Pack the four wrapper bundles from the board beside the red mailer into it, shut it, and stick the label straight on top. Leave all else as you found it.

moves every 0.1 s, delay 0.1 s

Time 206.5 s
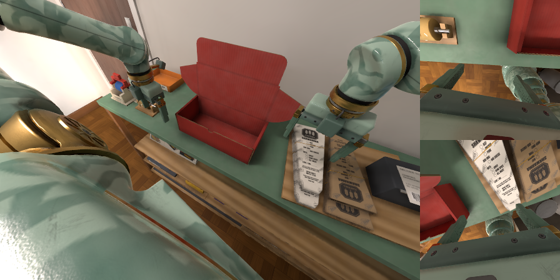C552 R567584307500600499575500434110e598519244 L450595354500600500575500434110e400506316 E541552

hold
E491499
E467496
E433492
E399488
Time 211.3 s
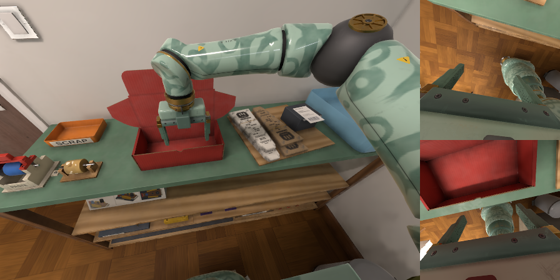C546 R484586330501600499599500517110e554520314 L375587269500600499599500517110e376503203 E490546

L502500499500500498500e497506497
L504500499500501496500e494514494
L507500500501502495500e491521492
L509500502501503494500e488529492
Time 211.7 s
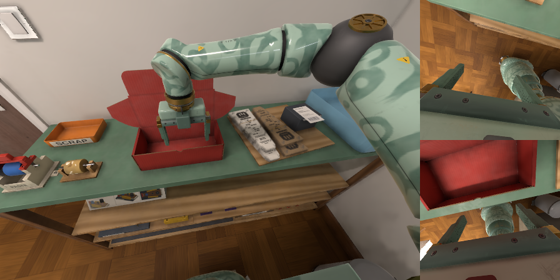C546 R484586330501600499599500517110e554521314 L375587269502600499599498516110e374505202 E490546

L513499504501505492500e486536494
L516499508501508491500e485541499
L518497512501511492500e485544506
L519494515502514493500e487544514
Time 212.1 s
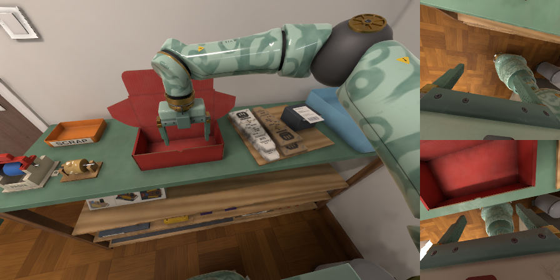C546 R484586330501600499599500517110e554521314 L381588271514599501599486508110e369520200 E490546

L520491519503518495500e489540522
L519488523503520498500e489536531
L518484525504521501500
L517481526505521503500
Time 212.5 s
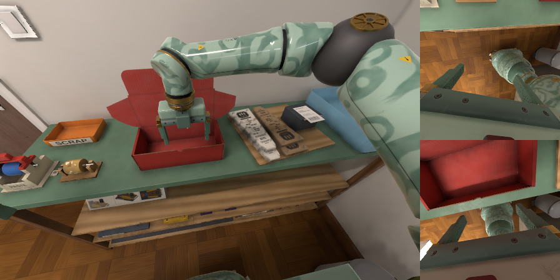C546 R484585330501600499599500517110e554520314 L389584279522598499596479483110e364537208 E490546

L515479524505520505500e498515539
L512478523505518507500e501505537
L510479520505516507500e502499531
L508483516505512506500
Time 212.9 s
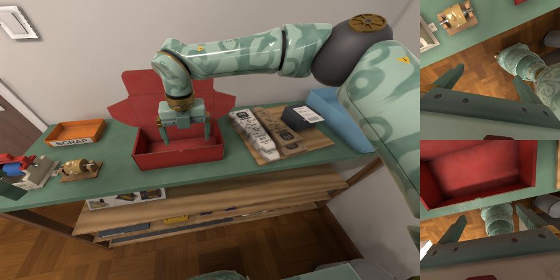C546 R484586330501600499599499517110e554521314 L395575290515599501588487454110e363544225 E490546

L505487511504508505500
L502493506502504503500
L501497502
hold
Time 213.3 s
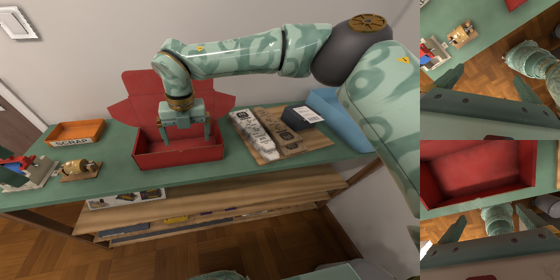C546 R484586330501600499599500517110e554521314 L397570295508600505581496442110e364543233 E490546

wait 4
L500499498
hold
hold
hold
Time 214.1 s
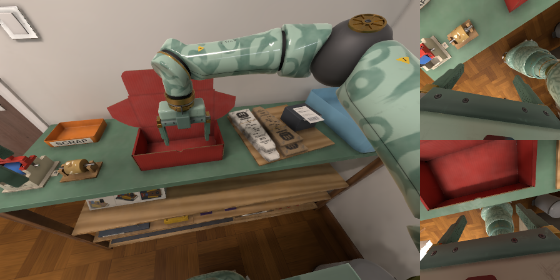C546 R484586330501600499599500517110e554521314 L397570295508600505581496442110e364543233 E490546

hold
R500498499e501501501 L501498499e500502501
Re501503501 Le499505503
Re501505502 Le499508505
Re502507503 L500500500e499510505
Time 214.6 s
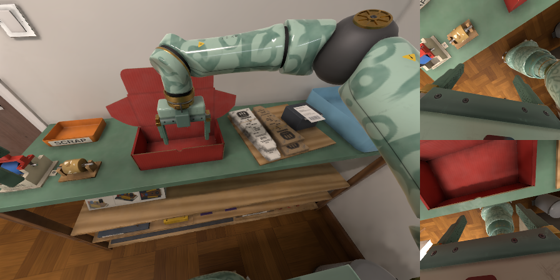C546 R484583329501600499599500517110e554518314 L398567294508600505581496442110e364541232 E490546

R500499500e502506503 L500500500e499509505
R501500499e501506502 Le499506503
L500500500
L500499500
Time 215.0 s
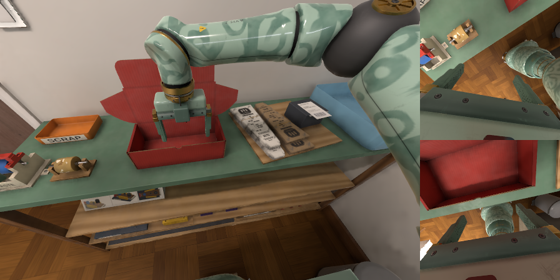C546 R485577326501600499599500517110e555516312 L398561291508600505581496442110e364539231 E490546

hold
hold
hold
hold
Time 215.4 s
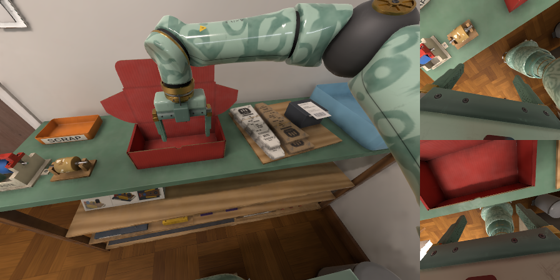C546 R485578326501600499599500517110e555516312 L398561291508600505582496442110e364539232 E490546

R501499492497504502488
R502499484493508504500
R502499476489512506500
R502497469485516508500
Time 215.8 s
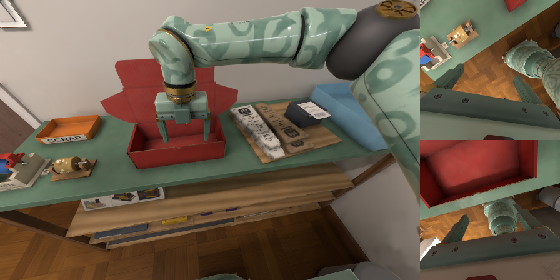C546 R485577323498600495599503511098e557517313 L398561291508600505581496442110e364539232 E490546

R502494464481520509500
R501491462478523509500
R499487463477525508500
R498484466476525507500
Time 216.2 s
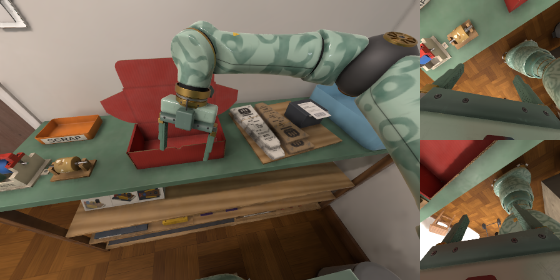C546 R485575309481594473597514481098e567526315 L398561291508600505581496442110e364539231 E490546

R497481471475525506500
R496479475475525505500
R495477481475525504500
R494475485474525504500
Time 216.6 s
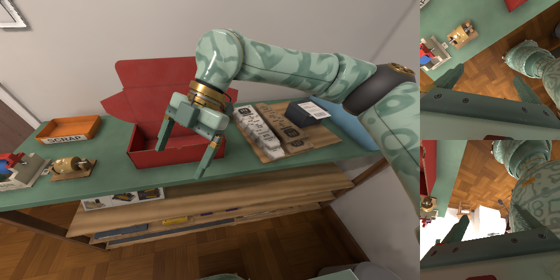C546 R484566295456576452578506438098e577536315 L398561291508600505581496442110e364539231 E490546

R494474490474525503500
R494474495474524503500
R494474500474524502500
R494474504474524502500
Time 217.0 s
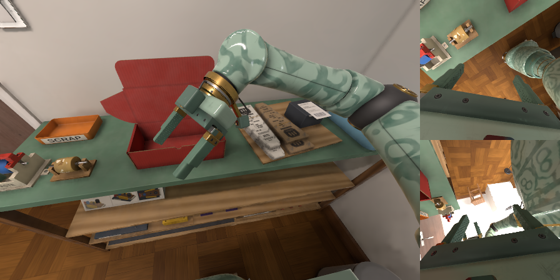C546 R481555292435555448551481416098e585544313 L398561291508600505581496442110e364539231 E490546

R495474509473523502500
R496474513473523502500e516507494
R497475518473523502500e517503493
R499477522473523503500e517502492
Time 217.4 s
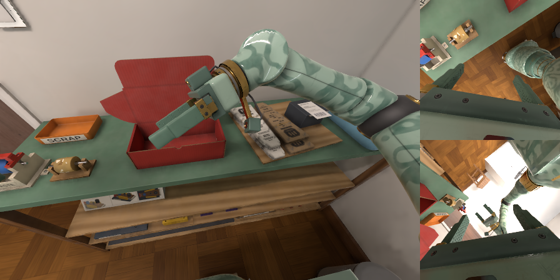C546 R479544296417534457522448417098e591548310 L398561291508600505581496442110e364539231 E490546

R501479525473522503500
R502481528472522503500
R504483532472522503500
R507486535473522503500
